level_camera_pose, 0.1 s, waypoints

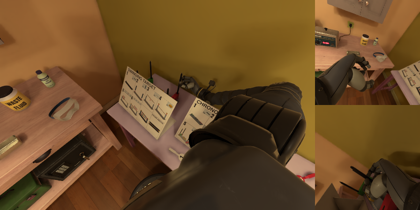R 130 552 576, -99 3 17, 17 2 99, 0, tips 18 35 106, 19 55 107, 6 45 63, -10 43 56, -22 42 51. L -497 433 3, 48 58 66, 82 -1 -58, 38, tips 15 -20 124, 24 -73 126, 6 -73 125, -10 -40 66, -21 -39 59. Base. Head -40 54. Camera 710, 0 81 58, 100 0 0
R533638394401503517517502599000t500500500i500500500m500500500r500500500l500500500 L376608251548558566582499442038t500500500i500500500m500500500r500500500l500500500 B500500500 E500500

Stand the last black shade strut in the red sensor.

R533640395401501517517506598001t502520488i504482488m500500502r500499502l500499500 L376608251547558566582499442039t500501500l501500499 E501500
